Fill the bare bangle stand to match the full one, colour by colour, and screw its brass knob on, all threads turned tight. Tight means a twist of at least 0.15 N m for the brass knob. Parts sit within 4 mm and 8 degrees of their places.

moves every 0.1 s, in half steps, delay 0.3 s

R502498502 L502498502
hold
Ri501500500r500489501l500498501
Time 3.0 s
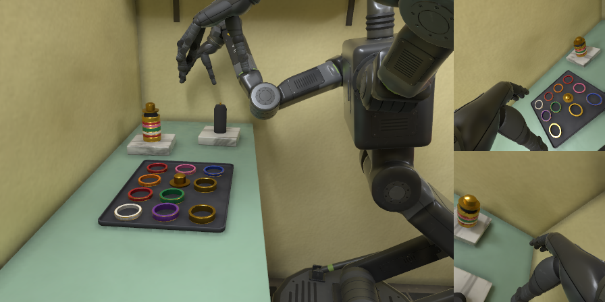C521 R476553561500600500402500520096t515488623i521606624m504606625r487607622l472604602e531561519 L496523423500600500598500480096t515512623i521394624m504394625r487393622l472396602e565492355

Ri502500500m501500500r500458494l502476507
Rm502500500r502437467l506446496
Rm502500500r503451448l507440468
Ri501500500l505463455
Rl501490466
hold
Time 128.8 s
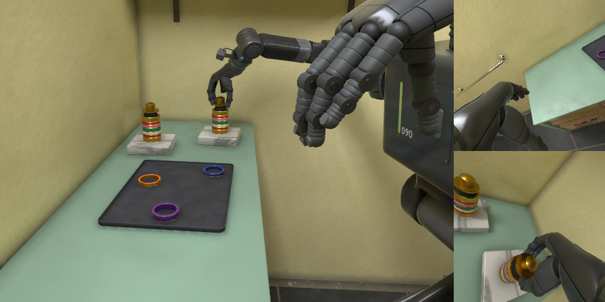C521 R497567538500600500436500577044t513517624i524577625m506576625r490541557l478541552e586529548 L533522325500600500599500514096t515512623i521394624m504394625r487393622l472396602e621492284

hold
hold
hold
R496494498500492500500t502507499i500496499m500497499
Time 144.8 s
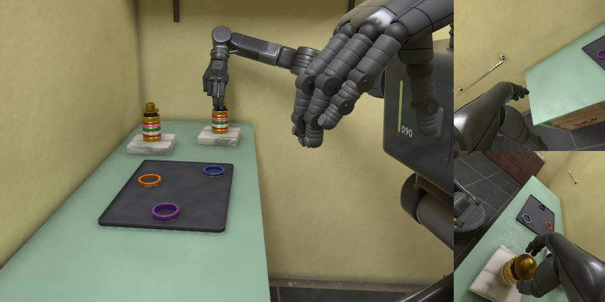C521 R496567538499600499486499401056t515511624i524582626m507582625r490540566l478538559e566534542 L533522325500600500599500514096t515512623i521394624m504394625r487393622l472396602e621492284

R500500500502506500500t500506500i500494500m500494500
R500500502502516500500t500511500i500489500m500490500
R502500502502544502500t501507500i499497500m500497500
R502498500502580502500t501513498i499497499m500497498r500500497l501501498
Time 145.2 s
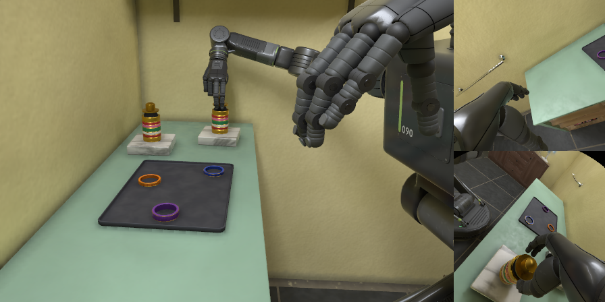C521 R496567538500600500491500400056t515511624i524582626m507582625r490540566l478538559e565534541 L533522325500600500599500514096t515512623i521394624m504394625r487393622l472396602e621492284

R504498500500606502500t502522495i499492498m499493497
R502498498500614502500t502522495i499490498m499490497r500500497l501501497
R500498498500610502500t503524495i499486498m500486497r500500497e595468515
R500498498500604502500i498485498m500486497r500500497l500500498
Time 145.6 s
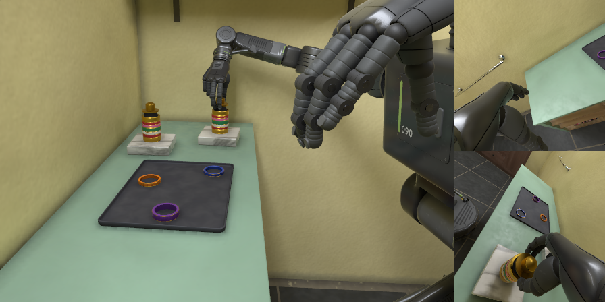C521 R496568538500600501471501404047t514515625i524577626m507577625r490540566l478539559e575533545 L533523325500600500599500514096t515512623i521394624m504394625r487393622l472396602e621492284

R500498498500598504500r500500497l500500498
R500498498500594502500i498487498r500500497l500500498
R500498496500594502500
R500498498500596502500m500488497r500501498l500501498
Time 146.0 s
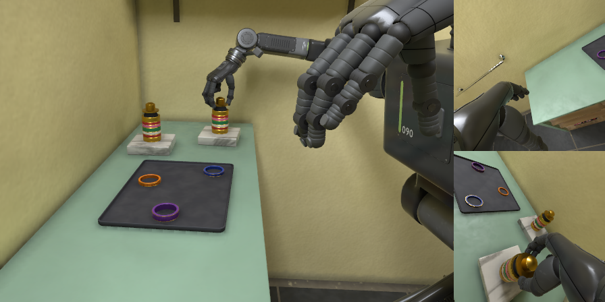C521 R497568538501600501413502450044t514518624i524577625m506577625r490540561l479540556e593526548 L533522325500600500599500514096t515512623i521394624m504394625r487393622l472396602e621492284

R500498498502598502500
R498498498502602502500
R498498498502610500500r499501499l500501499
R498498500500616500500
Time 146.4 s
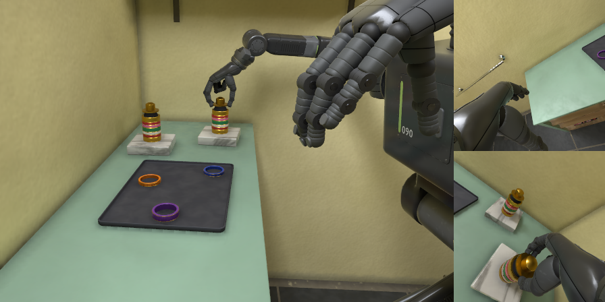C521 R497568538501600500402500522044t514518624i524577626m506576625r491540558l479540553e597523548 L533522325500600500599500514096t515512623i521394624m504394625r487393622l472396602e621492284

R498498500502618500500
R498498500502598500500r500501499
R498498498502554500500
R500498500502520500500
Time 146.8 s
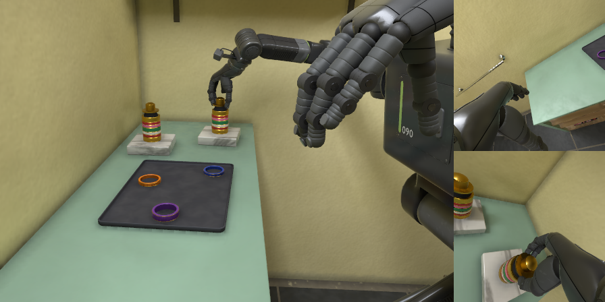C521 R497568538500600500441500581044t515517624i524577625m506576625r490542557l478541551e584530547 L533522325500600500599500514096t515512623i521394624m504394625r487393622l472396602e621492284

hold
hold
R498496500500492498500t502520496i499490498m500491498
R496496500498478498500t501508499i500496499m500496499
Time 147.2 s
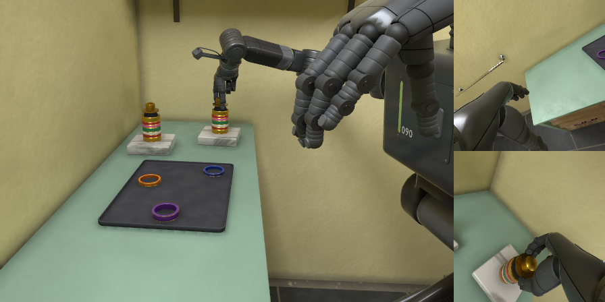C521 R497568538500600500482500598044t514517624i524576626m506576625r490542556l478542551e572536544 L533523325500600500599500514096t515512623i521394624m504394625r487393622l472396602e621492284

R498496500498444500500t500499500i500501500m500501500
R498496500500408500500t500499500m500501500
R500498498500388500500t500499500i500502500m500502500
R502498498500384500500t500499500i500503500m500502500e595450513
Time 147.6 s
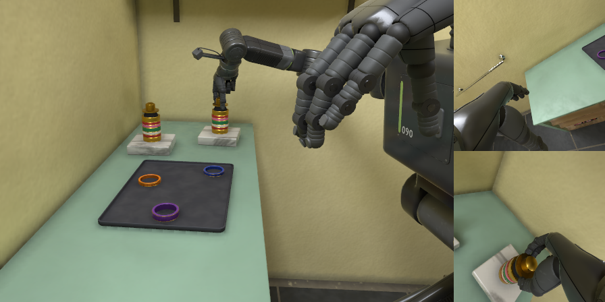C521 R496568538501600500479500598044t514517624i524576625m506576625r490542556l478542551e573535544 L533522325500600500599500514096t515512623i521394624m504394625r487393622l472396602e621492284

R502496498498390502500t500496500i500505500m500504500r500500501l500500501
R502496500498396502500t500497500r500500503
R500498500498404502500t500498500i500502500r500499503l501498505
R500498500500406502500t501500500r500498507l500499503
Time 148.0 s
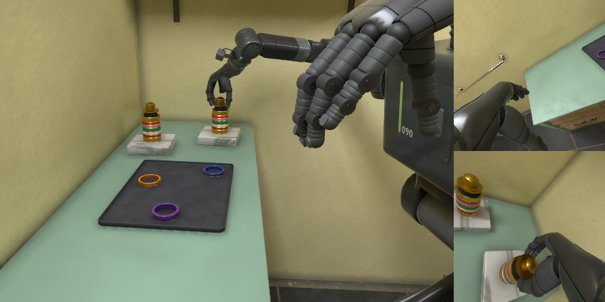C521 R496568538502600500427501568049t514514625i524578625m506578625r490542556l478542551e590526548 L533522325500600500599500514096t515512623i521394624m504394625r487393622l472396602e621492284

R498498500500406502500l501497504
R498498500498402502500r500500504l501498503
R500500500498400500500r500500502
R500498500500394500500r500500502
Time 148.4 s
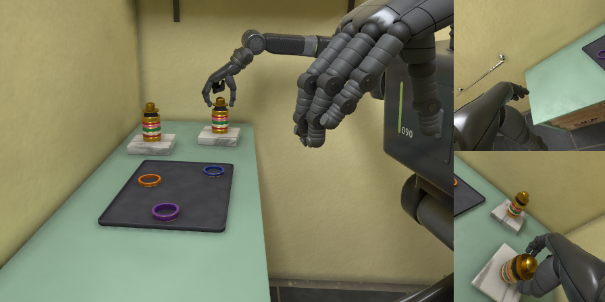C521 R496568538501600500400501497056t515511625i524582625m506581625r490541561l478540555e597523548 L533522325500600500599500514096t515512623i521394624m504394625r487393622l472396602e621492284

R498498498500388500500l500501501
R498498496500386500500
R500500496500386500500l500501501e378530463
R500498498500420498500
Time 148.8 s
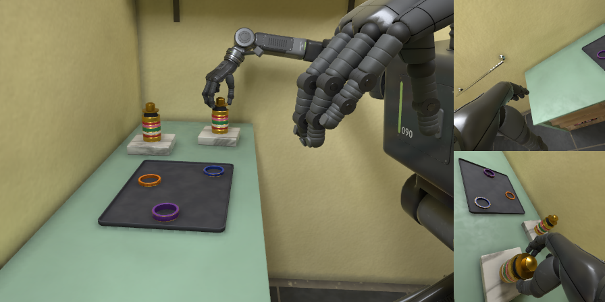C521 R496567538501600500425501434056t515511625i524582625m506581625r490540565l479538558e588528548 L533522325500600500599500514096t515512623i521394624m504394625r487393622l472396602e621492284

R500496498502462498500l500500501
hold
hold
hold
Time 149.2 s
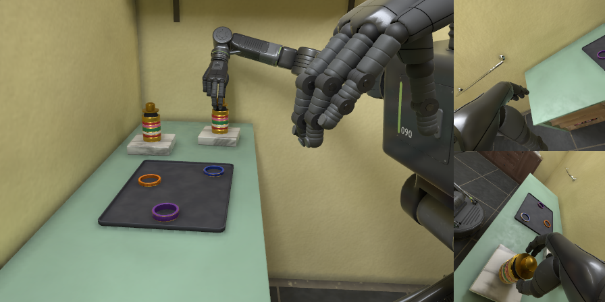C521 R496567538499600499486499401056t515511625i524582625m506581625r490540566l479539559e567534542 L533522325500600500599500514096t515512623i521394624m504394625r487393622l472396602e621492284

R504496498500510500500t500504500i500496500m500496500
R504496498500524500500t500510500i500490500m500490500
R504496500500552500500t500504500i500498500m500498500
R502498498500576500500t501510499i500497500m500497499r500500498l500500498
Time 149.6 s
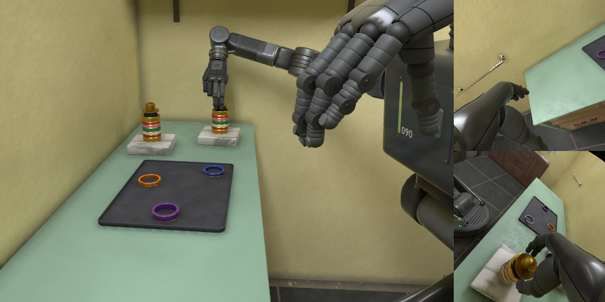C521 R496567538500600500490500400056t515511625i524582625m506581625r490540566l479539560e565535541 L533522325500600500599500514096t515512623i521394624m504394625r487393622l472396602e621492284

R502498498500584500500t502519497i499493499m500493498r500500497l501500497
R502498498500578500500t502523495i499489498m500489497r500500497
R500498498500574502500m500489497r500500497l501501497
R500496498500572502500t502524494i499487497m500485496r500500497
